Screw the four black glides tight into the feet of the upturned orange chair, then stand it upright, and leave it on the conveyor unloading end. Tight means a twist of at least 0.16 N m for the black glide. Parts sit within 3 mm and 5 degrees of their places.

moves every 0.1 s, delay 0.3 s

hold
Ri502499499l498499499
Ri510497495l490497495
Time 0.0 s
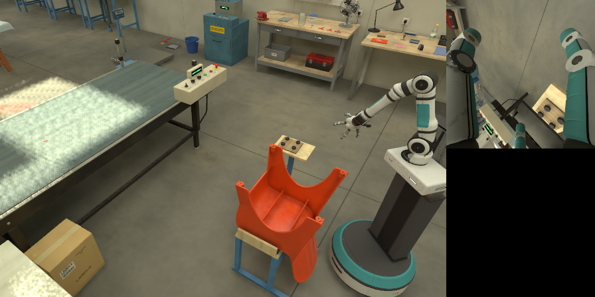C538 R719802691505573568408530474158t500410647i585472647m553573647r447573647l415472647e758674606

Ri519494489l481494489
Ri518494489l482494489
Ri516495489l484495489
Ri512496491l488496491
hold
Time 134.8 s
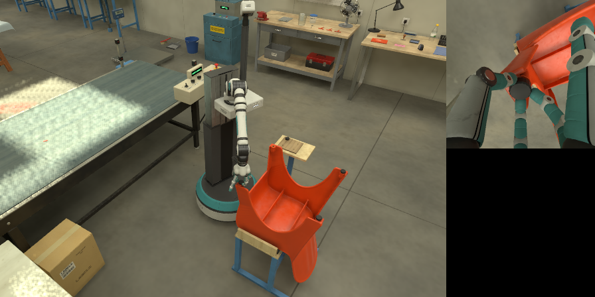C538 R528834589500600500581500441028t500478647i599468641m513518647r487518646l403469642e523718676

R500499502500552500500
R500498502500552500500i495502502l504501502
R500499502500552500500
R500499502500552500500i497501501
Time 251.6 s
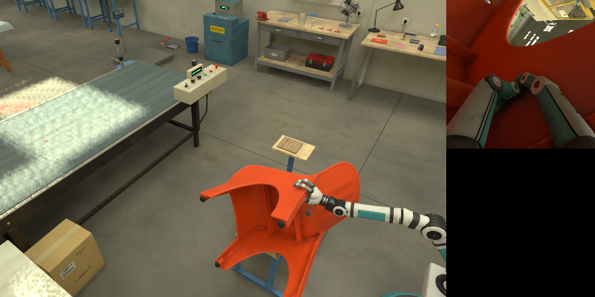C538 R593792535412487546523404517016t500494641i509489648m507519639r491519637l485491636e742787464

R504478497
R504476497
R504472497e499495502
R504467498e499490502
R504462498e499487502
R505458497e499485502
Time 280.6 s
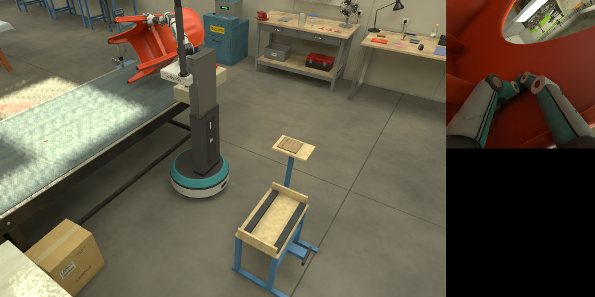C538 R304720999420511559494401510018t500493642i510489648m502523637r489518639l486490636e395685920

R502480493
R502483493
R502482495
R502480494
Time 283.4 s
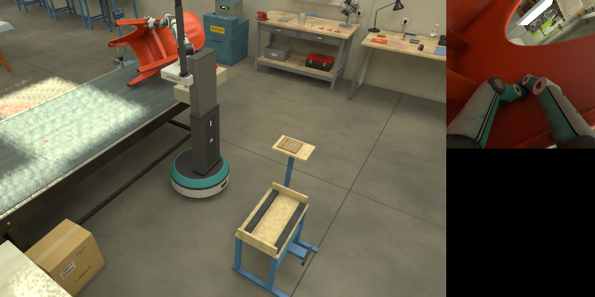C538 R306728999420513559490401509020t500498639i509494647m499527636r488521641l487488636e395689922

R492507493t500513489i461516461r508485490
R491509493
R490511493
R490513493
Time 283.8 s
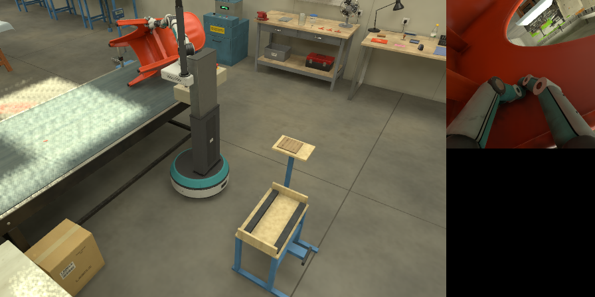C538 R307729999420514558490401509020t500499638i509495647m498529636r487521641l487489636e395690922

R489515493
R499492497503500491500
hold
hold
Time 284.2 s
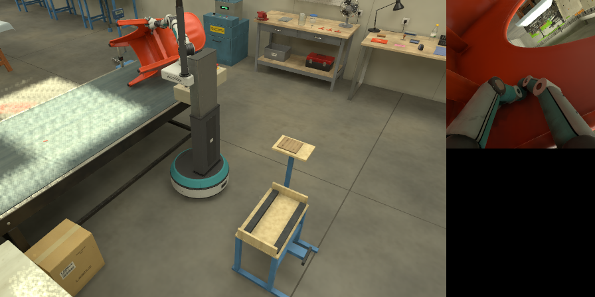C538 R308729999420514558490401509021t500501637i508496647m497530635r487522641l486490636e395690923

hold
hold
hold
R490494489
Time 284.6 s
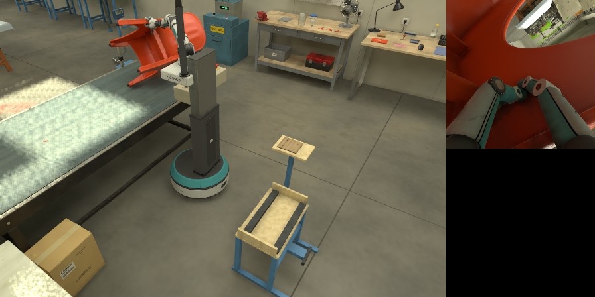C538 R308729999419516557490401513021t500501636i507496646m498528636r486522641l486490636e396689923

R482495483508500490500
R473497476508499489500
R466499473508499489500
R458497470509499487500
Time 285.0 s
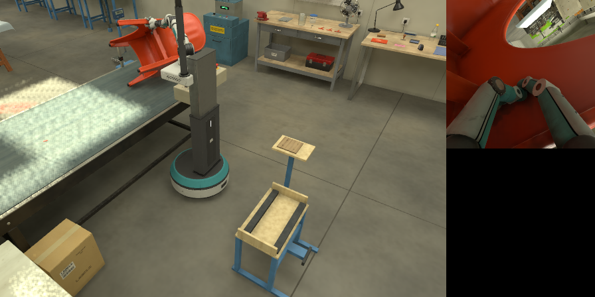C538 R308729999419515557490401512021t500501636i507496646m498528636r486522641l486490636e396688922

R451495468510499486500t500509493i464514462m505477494
R445494466510498486500
R443495466509496486500
R443496466509495487500
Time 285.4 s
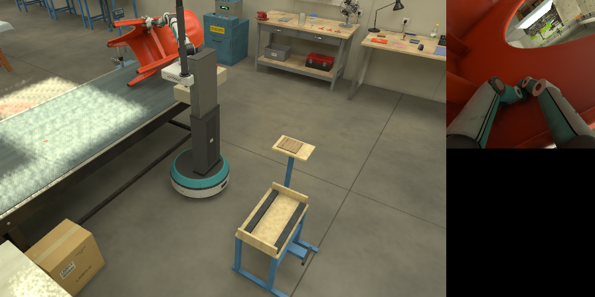C538 R298724999419517557484401506022t500502635i506496646m498529636r486523641l486492636e391683917

R444498466509493488500
R445500464508492489500
R447502463507491490500
R449504460507490491500
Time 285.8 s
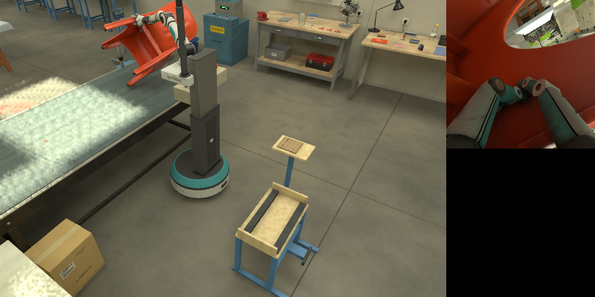C538 R278717999419521554474404498022t500502635i506496646m498528636r486523641l486493636e383681911

R451505459507490492500
R454507455507490493500l501501499
R457509453506489494500
R461511451506489494500
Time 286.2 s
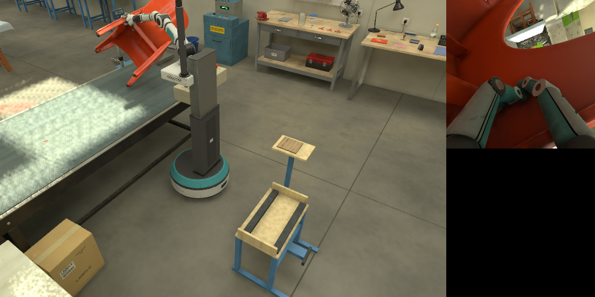C538 R259714999415525547465407487021t500502635i506496646m499528636r486523641l486494636e375684907

R465513449506489495500
R470515446506488496500
R474516445506488496500
R478517445506489496500m502479493l501500500
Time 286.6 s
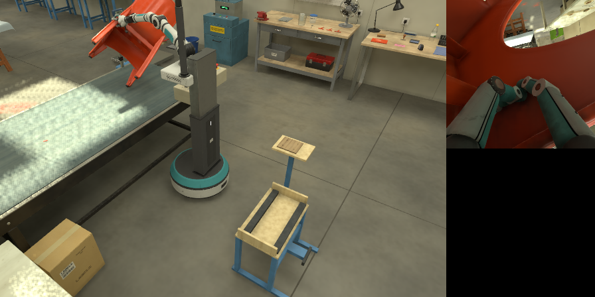C538 R243714996412529538460412474020t500501635i506495646m500527637r487523641l486494636e370683901

R482518444506489496500
R487519444505489497500
R491519444505489497500
R495520444506489497500
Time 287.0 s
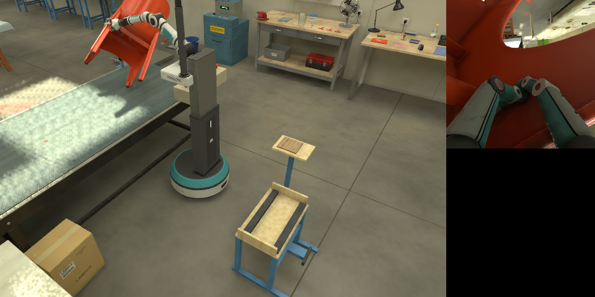C538 R233718974410531530458419459020t500501636i506495646m500527637r487523641l486494636e368676893

R499521444506490498500m501480492r507484490
R502521445506490498500
R503522445506491498500
R504523446506491498500
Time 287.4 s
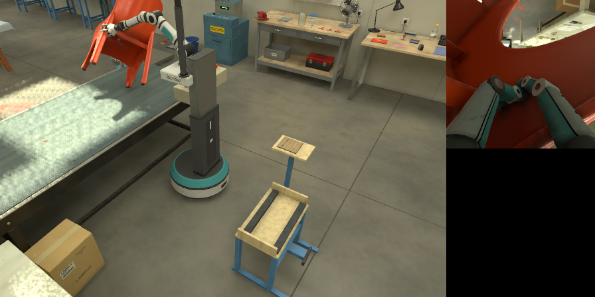C538 R229725952409533523460427445019t500500636i506495646m500526638r487522641l486493636e368669884

R504523446506491498500t501511492m500481491r507485491l501500499
R504525447506492498500
R501532447506492498500
R499532450505493498500m503478492r508484490l500504499
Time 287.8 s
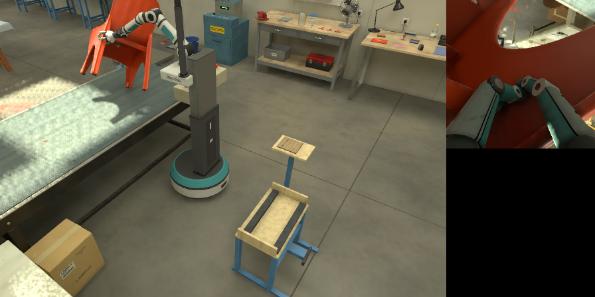C538 R230734930408534520462435434018t500500636i506494646m500526638r487522641l486493637e369664876

R498532454505494498500
R496531458505495499500
R496532460505496499500l501501499
R496534460505496499500
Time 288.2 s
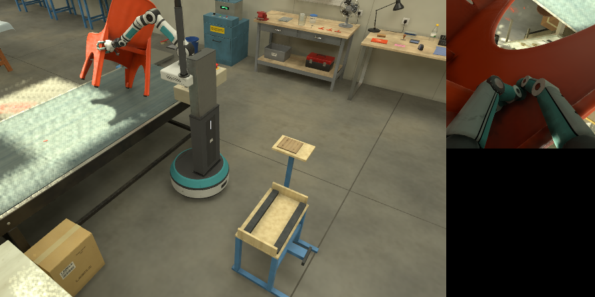C538 R230748908408535519464446424018t500500636i506494646m501526638r488522640l486494636e364665868

R496536460504496498500
R495537461504495498500
R495538463504494497500
R496540464505493496500
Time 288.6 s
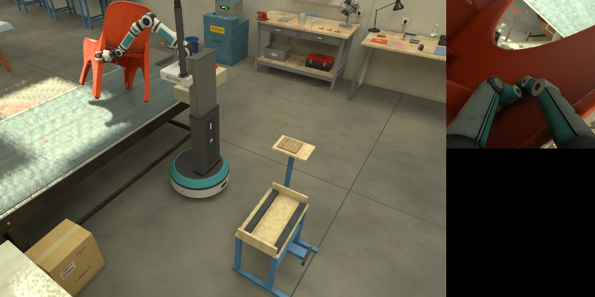C538 R228763890409533524463458417019t500500636i506494646m501527638r488522640l486494636e357672860

R496541465504492496500m501478491r506484491l501500500
R496544466504491494500
R502550466506492495500
R504546472506493498500
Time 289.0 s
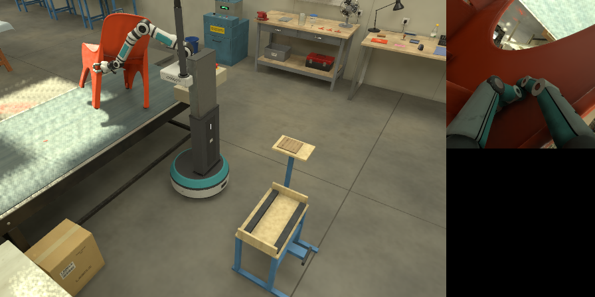C538 R224778875409529530461468413019t500500636i506494646m501527638r488522640l486493636e348684852

R504539479505494500500
R503531486504495501500t500510493m500478491r506483491l501503499
R503526490503496502500
R503519494502497502500
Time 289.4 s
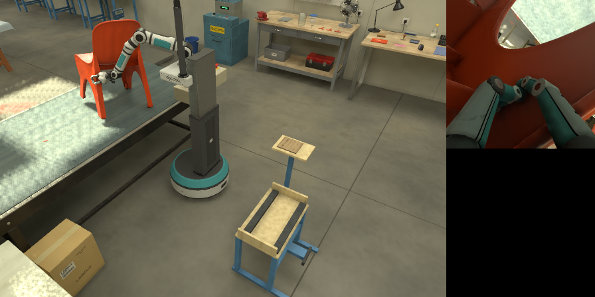C538 R222798861411534529463482409019t500501636i506495646m504526639r490523640l486493637e342698844

R503515496
R503516497m497478489
R503516498499497500500
Rm498478489
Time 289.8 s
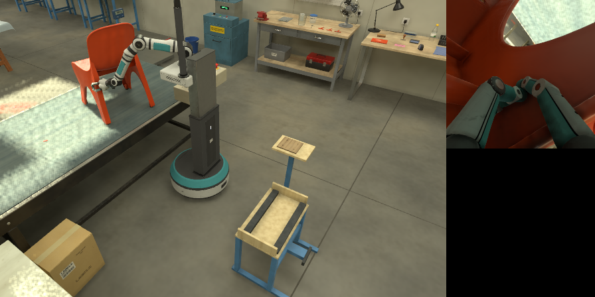C538 R222806856410532531464488407020t500501635i505495646m505526640r491524640l486495636e341706841

Ri465515463
R503518499496497507500t500507495i472512474m495485492r505487493l500500499
Rt500502499i489505493m499494498r501495498l500500499
Rt500501500i500501500m500501500r500499500l499500500
